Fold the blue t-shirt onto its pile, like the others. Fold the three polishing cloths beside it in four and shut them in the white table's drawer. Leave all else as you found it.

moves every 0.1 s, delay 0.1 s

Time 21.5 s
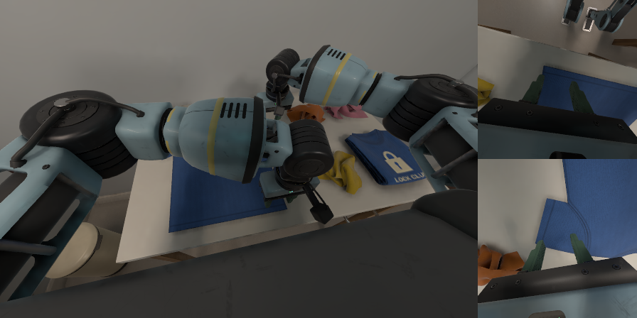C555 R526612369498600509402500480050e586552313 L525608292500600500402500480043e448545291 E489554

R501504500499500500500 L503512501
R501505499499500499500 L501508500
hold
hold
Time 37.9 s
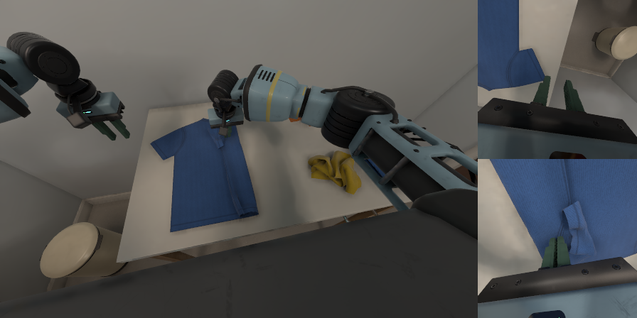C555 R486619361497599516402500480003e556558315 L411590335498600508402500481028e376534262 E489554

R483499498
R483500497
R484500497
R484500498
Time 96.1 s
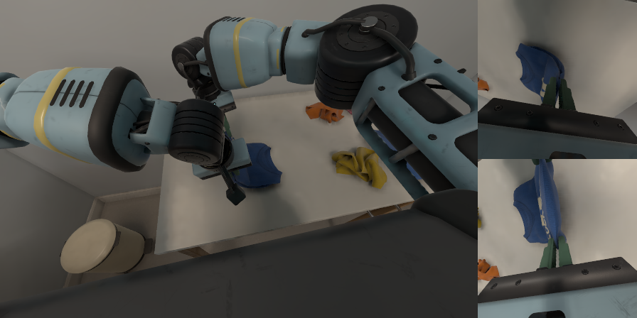C555 R488598339529594481406525478007e539531312 L494596307519594528404525484007e409532285 E489554

R485516497 L485515496
R485516497 L486515496e487506495
R486517497 L486517495e488506495
R487516497501499499500 L486517496500500499500e487509494
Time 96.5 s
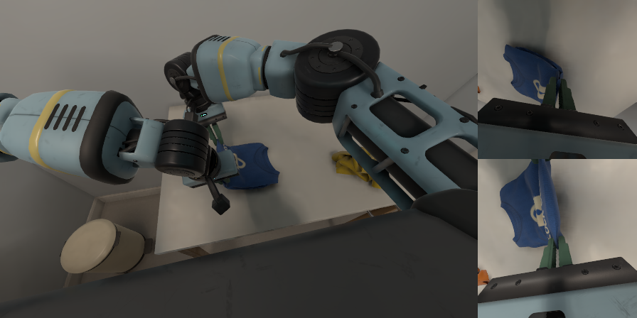C555 R481605337528594481405524478007e532536310 L488603305519594528404524484007e403535283 E489554

R487517497 L487517496
R487517497 L488516496
R490514497 L491514497
R494510498 L494510498
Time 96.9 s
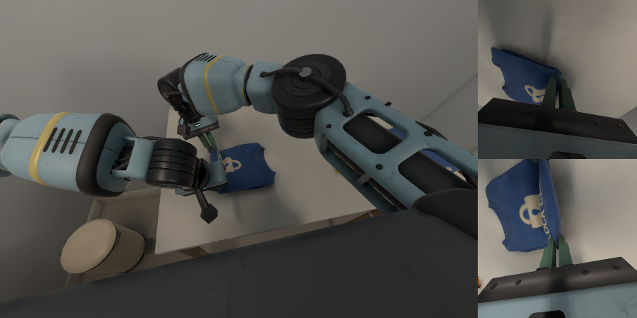C555 R476612336530594482406525478007e525542307 L482611304520594528405525484007e397540280 E489554

R497505500 L496505498
R499501500
L500500500
hold
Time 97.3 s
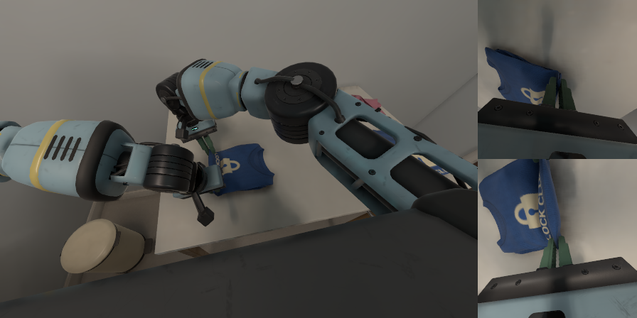C555 R474614335529594482406525478007e523544306 L481613303520594528405525484007e396542279 E489554

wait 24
R499500500 L499500500
R497501500500500500514 L497500499500500500513
R496501499 L496500499
R495500499500500499510 L495500499500500500517
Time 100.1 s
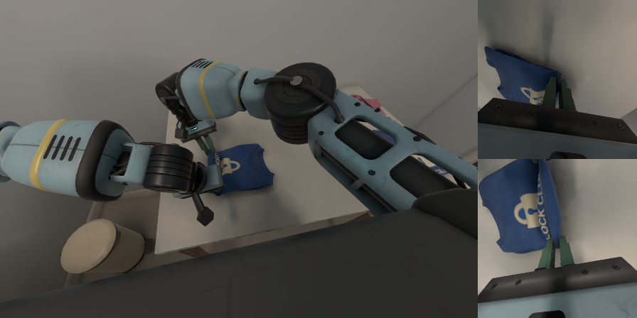C555 R474614335529594482406525478018e522545306 L480613303520594528405525484011e395542279 E489554

R496500499 L496500499
R497501499 L497500500
R499500500
hold
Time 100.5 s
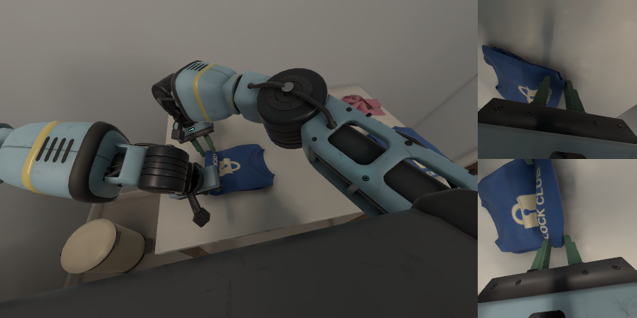C555 R472615335530594482406526478028e520546305 L479613303520594528405525484028e394542278 E489554

L500500500
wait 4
R501500500
hold
hold
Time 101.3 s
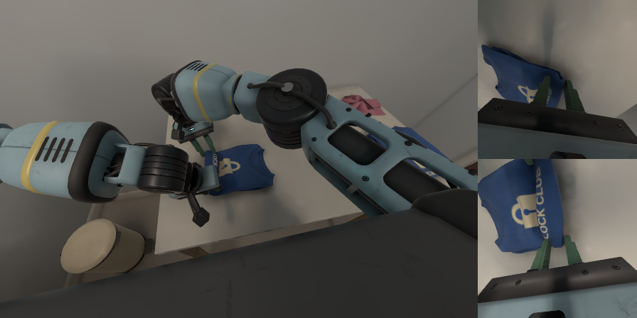C555 R472614335530594482406526478028e520546305 L478613303520594528405525484028e394542278 E489554

hold
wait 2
Re504506501
Re505511502
hold
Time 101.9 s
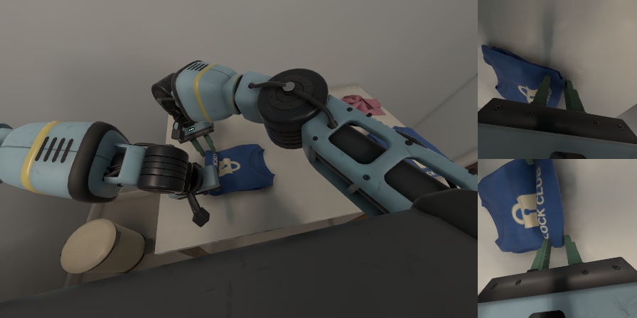C555 R472614335530594482406526478028e520547305 L479613303520594528405525484028e394542278 E489554

R498499500e500508499 L498499499
R493496499e493507495 L494496497
R491492499500501501504e494501496 L492491495500501500504
R495481499502504504500e512490507 L492481495500504502500e493482493
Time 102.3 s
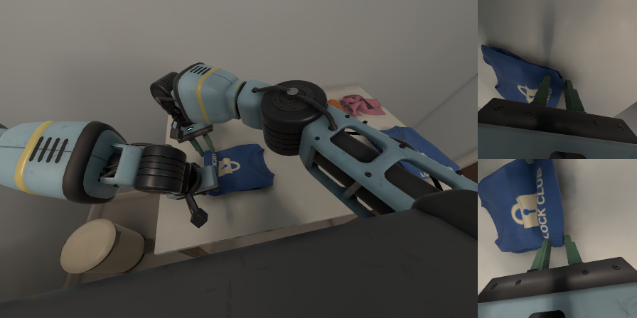C555 R471613334530594481406526478028e520550304 L477612302520594528405525484028e392541277 E489554

R501474500504508506500 L493474495499507504500e496475494
R506470501505509507500 L496470497499508505500e498474495
R508474499505510507503 L495475497499509505500
R509482499503513506500 L493482499499512504500
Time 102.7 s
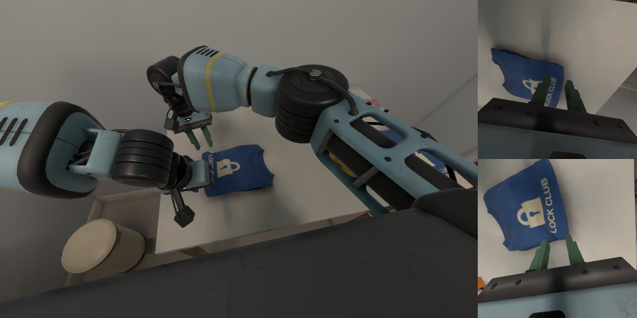C555 R471604335521597484403519488032e528544309 L474602301518595526402520493032e390533275 E489554

R511487501502516504500 L492488500500515503503
R515492502501517503500 L489493501501517503500
R519492503501517503500 L486493502501517503500
R523493503502517503500 L484493502501516502500
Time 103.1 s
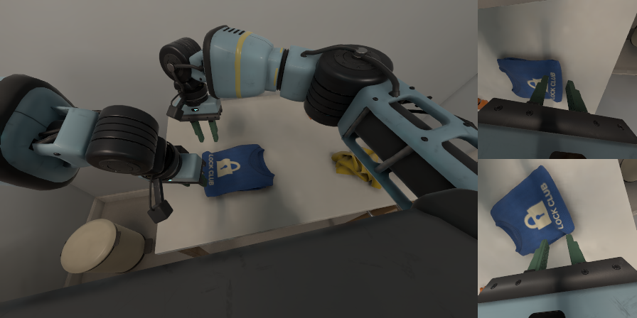C555 R476597335511598485401512512035e542540314 L471595300518596522402515514035e387529271 E489554

R525494503502517503503 L483493502501516502500
R525494503501517503500 L482494503500517503500
R525494503501516504500 L481494504500517503500e490498488
R524494502501516504500 L482495504501516503503e490497488
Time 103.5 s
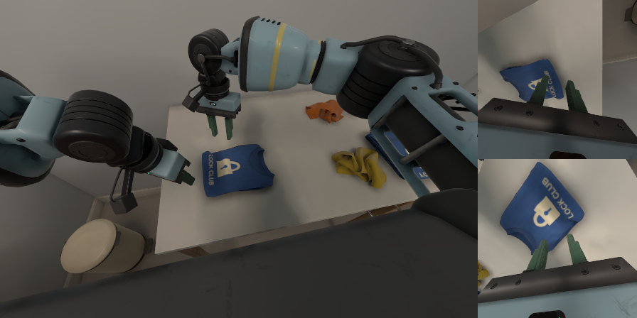C555 R486594337502599486408507538038e558539316 L463592301519596518408511539035e381529265 E489554

R522495501501517503500 L484496504501516503500
R518495500501517502500 L486496506501517503500
R514497499501517502500 L488497506501517503500
R512497498500517502500 L490497507501517502500
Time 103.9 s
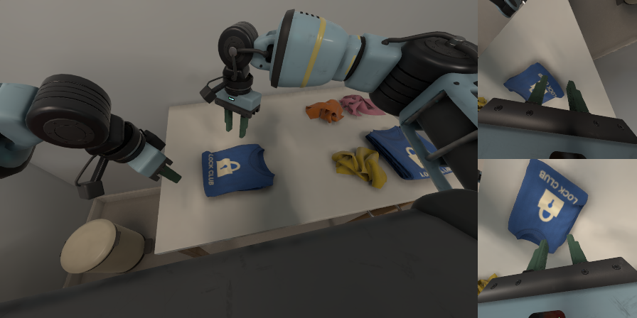C555 R496591337494599489420502560038e572538316 L456590303519597515421506561038e377528261 E489554

R512497496500517501500 L491497507501517502500
R512497494499517501500 L491498508501517502500
R511498492499517501500e517495496 L491498509501517502500e498500499
R510498491499517501500 L491498509501517502500e500500500
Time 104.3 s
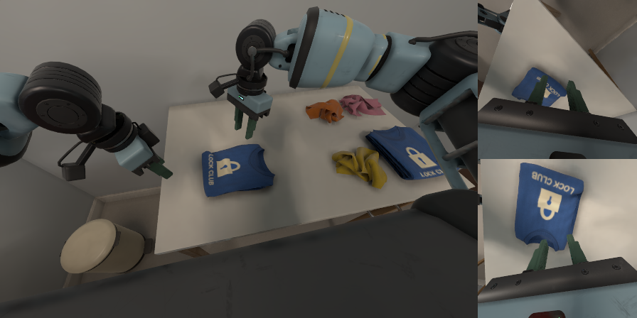C555 R502590335489599491439501579038e581537314 L451588306519598511439503579038e375530260 E489554

R510498490499517501500 L492498510501517502500e500501501
R510499489499518501500 L492499511501517502500e502502503
R510499488499518501500 L493499512501518502500e503501504
R509500486499517501500 L493499512501518501500e504502505
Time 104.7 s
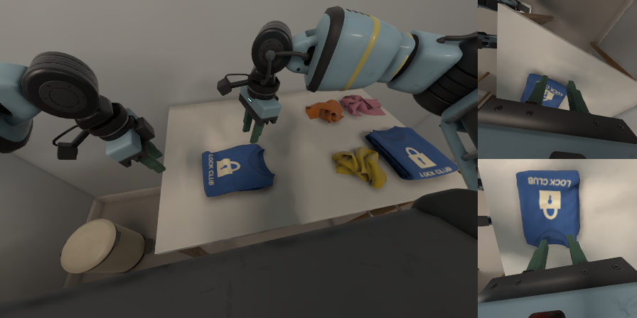C555 R506589331485599493462501593038e588535312 L448588311519598507462501592038e376530260 E489554

R507499487499516501500 L494498512501516501500
R504499489499513501500 L496499510501512501500
R503500492500508500500 L497501507501508501500
R502500496500504500500 L499501503501504501500
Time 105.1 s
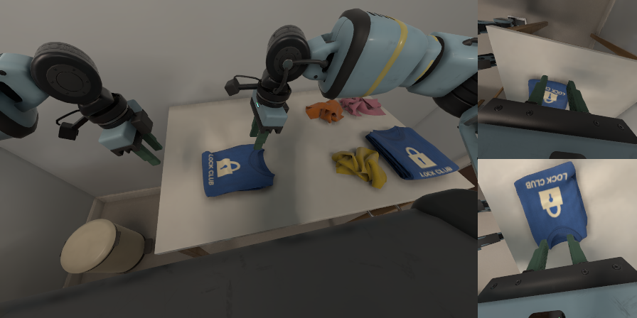C555 R509589325483598496485502599038e594535310 L445587316518598504485499599038e377531263 E489554

L500500501
L500500500
L500500500500500500500
R499500499500501500500 L500500501500501500500
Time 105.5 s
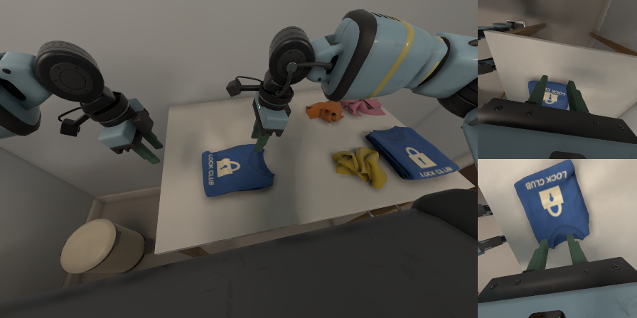C555 R510589324482598496489502599038e595535309 L445587316517598504489498599038e378531263 E489554

R499500496500504500500 L501500504500505500500
R499500492500508500500 L501500508499509500500
R498501487501513500500 L502501511499513500500
R497501484501517500500 L503502514500516500500
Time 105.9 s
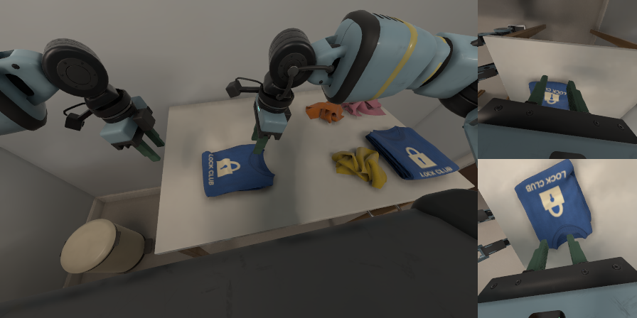C555 R509589322482598498498501600038e595535309 L445587319518598501499499600038e379532265 E489554

R495502483501518500500 L504502515500517500500
R494503483500517499500 L505502514500517500500e514500513
R494503484500517499500 L505503513500518500500
R493503486501518500500 L505504512500518500500
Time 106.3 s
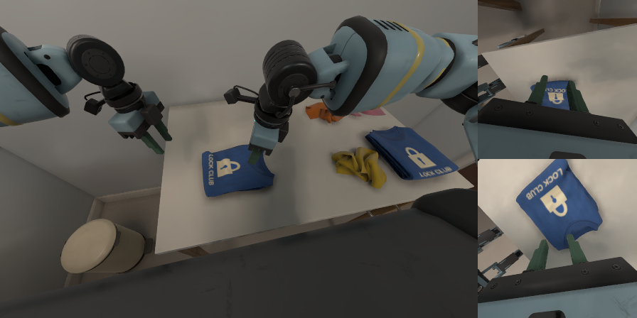C555 R507590314484599504525500597038e594533310 L447589325517598496525499597038e384534270 E489554

R491504488501518500500 L506505510499517500500
R490503490500517500500e486495505 L508504509500517500500
R490503491500517500500e485494504 L508504507500518501500
R489504493501518500500e483496505 L508504506500518500500
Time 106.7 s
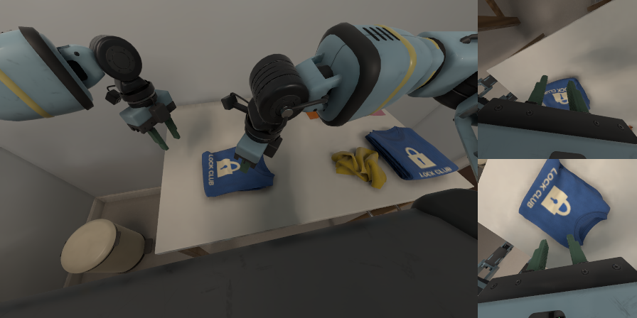C555 R503591309486599509550499587038e589531311 L450590329515598491550501586038e391535275 E489554

R487504495502518500500e480496505 L510504504500517499500
R485506496502517500500e478496505 L511505503500517498500
R484507497502517500500 L511507502500517498500
R483507497502518500500 L512508502500516498500
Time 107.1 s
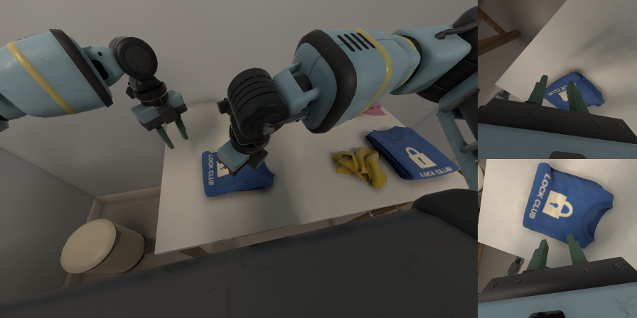C555 R497594307489598515571497570038e580529313 L455592331513598486572500570038e397537280 E489554

R481509497502518500500 L514509503500517497500e514504508
R479511496502517500500 L514509503499517497500
R478512496503517500500 L515510503499517497500
R478513495503517499503 L515511503500517497500
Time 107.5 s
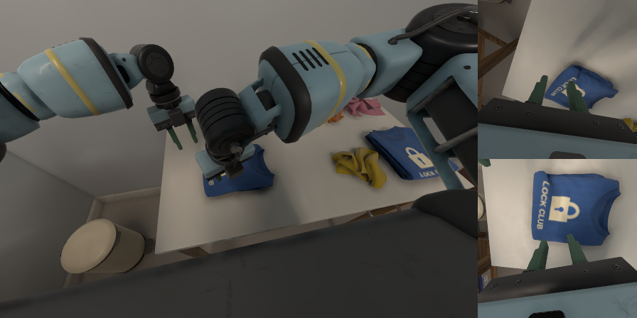C555 R488598305494598520587495549038e567530315 L461596332513597482587498549038e403540283 E489554

R476513495503517500500 L515511503500517497500
R477512496502517500500 L515511502500515497500
R481510497502513500500 L513509502500512498500
R487507497502508500500 L509507502500509499500
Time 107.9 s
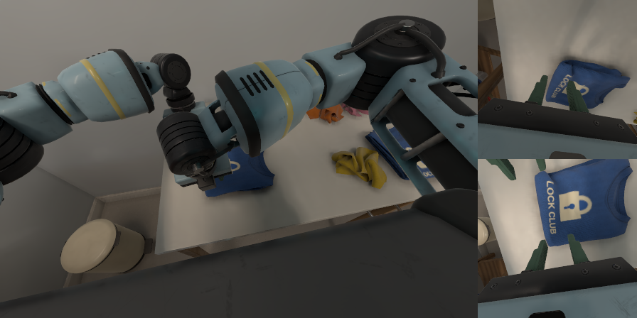C555 R478603303501597524597493524041e551533315 L467601334512597478596494526038e410544286 E489554

R494503499501504500500
R499501500
hold
L500500500
R500501500 L500501500
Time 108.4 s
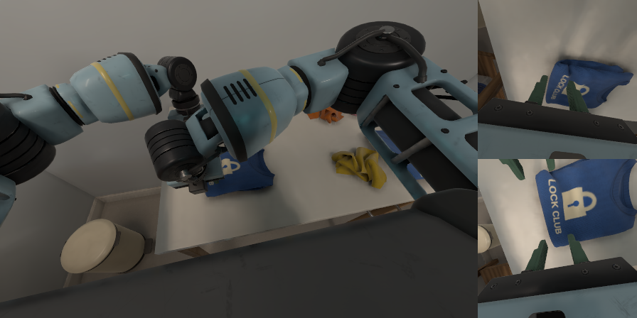C555 R476605303503597525598492519041e546534314 L469603334511597477598493520038e413546288 E489554

R500505499 L500505501
R500509499 L501510501
R499514499 L501515501
R499518499500500501500e498507500 L501519502e503506501
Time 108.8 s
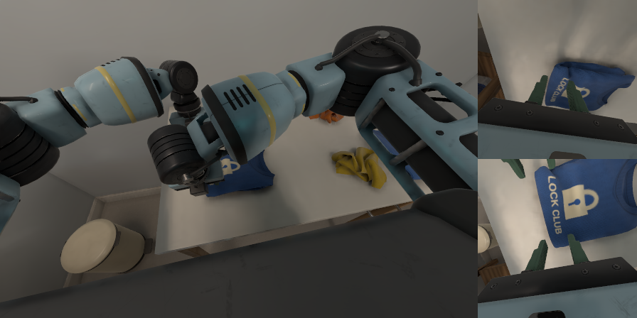C555 R476608302502597525598493519041e546536314 L469606334511597477598493521038e413547288 E489554

R500519499 L502520502
R500517499 L502517502
R500514499 L501514501501500500500
R500509499499500500500 L500510501
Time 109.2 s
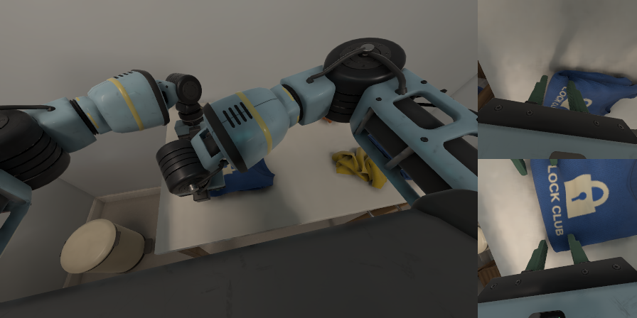C555 R476615302502597525598493519041e544539314 L470613335511597477598493521038e415550288 E489554

R500504500 L500505501
hold
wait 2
R500501500 L500501499
R500502500 L500502499
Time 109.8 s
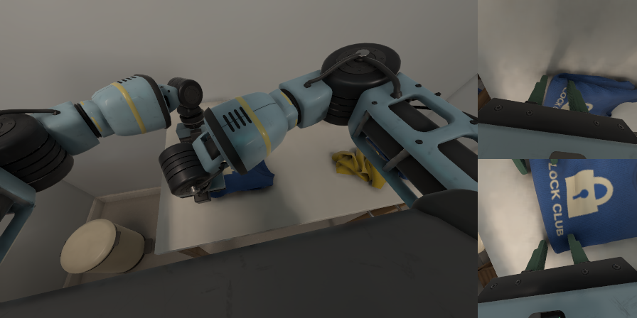C555 R476617302502597525598493519041e544541314 L470615335512597478598493521038e416552288 E489554

R500503500 L500503499
R500503500 L500504499
R500503501 L500504499
L500503499
